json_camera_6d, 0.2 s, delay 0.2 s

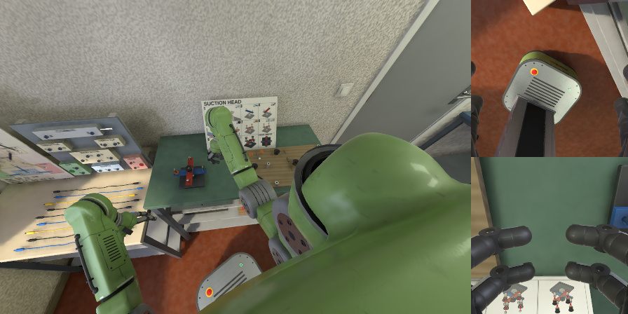R -64 15 763, -1 61 79, -99 10 -9, 26, tips 18 -21 131, 18 21 131, -18 21 131, -18 -21 131. L -387 301 616, 0 62 78, 44 -70 56, 126, tips 18 74 147, 18 -74 147, -18 -74 147, -18 74 147. Base. Head -35 52. Camera 740, 0 -62 -79
{"right": {"position": [-0.064, 0.015, 0.763], "rotation": [0.139, 0.783, -0.606, -0.990, 0.104, -0.093], "gripper": 0.026, "thumb": [0.018, -0.021, 0.131], "index": [0.018, 0.021, 0.131], "middle": [-0.018, 0.021, 0.131], "ring": [-0.018, -0.021, 0.131]}, "left": {"position": [-0.387, 0.301, 0.616], "rotation": [-0.896, -0.348, 0.277, 0.445, -0.703, 0.555], "gripper": 0.126, "thumb": [0.018, 0.074, 0.147], "index": [0.018, -0.074, 0.147], "middle": [-0.018, -0.074, 0.147], "ring": [-0.018, 0.074, 0.147]}, "base": [0.000, 0.000, 0.000], "head": [-0.610, 0.901]}

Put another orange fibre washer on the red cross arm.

{"right": {"position": [0.039, 0.016, 0.776], "rotation": [-0.097, 0.783, -0.615, -0.995, -0.078, 0.058], "gripper": 0.026, "thumb": [0.018, -0.021, 0.131], "index": [0.018, 0.021, 0.131], "middle": [-0.018, 0.021, 0.131], "ring": [-0.018, -0.021, 0.131]}, "left": {"position": [-0.387, 0.301, 0.615], "rotation": [-0.896, -0.349, 0.275, 0.445, -0.702, 0.556], "gripper": 0.126, "thumb": [0.018, 0.074, 0.147], "index": [0.018, -0.074, 0.147], "middle": [-0.018, -0.074, 0.147], "ring": [-0.018, 0.074, 0.147]}, "base": [0.000, 0.000, 0.000], "head": [-0.609, 0.901]}
